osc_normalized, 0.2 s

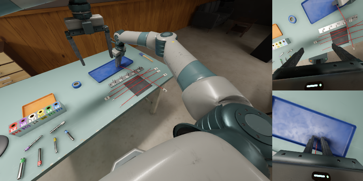R 844 -254 31, 22 13 -97, 49 -87 0, 30. L 584 -79 277, 0 0 -100, 0 -100 0, 128. Camera 125 -40 525, 56 -32 -76, -49 -87 0

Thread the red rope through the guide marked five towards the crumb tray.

[-0.001, 0.000, 0.016, 0.004, 0.003, 0.001, 0.46, 0.000, 0.000, 0.000, 0.000, 0.000, 0.000, -1.00]
